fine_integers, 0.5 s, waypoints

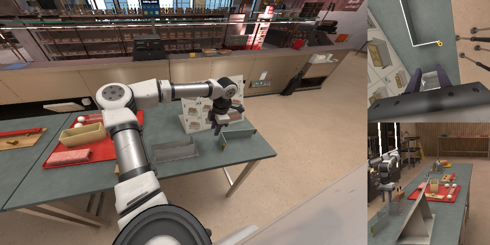R 574 -328 996, 0 0 -100, -97 23 0, 36. Base. Camera 247 -31 1438, 67 -27 -69, -37 -93 0
57429,-32834,99583,-19506,24624,16,3635,0,0,0

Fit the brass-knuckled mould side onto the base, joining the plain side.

56972,-46746,96775,-18986,24993,-104,3635,1,-7,-1
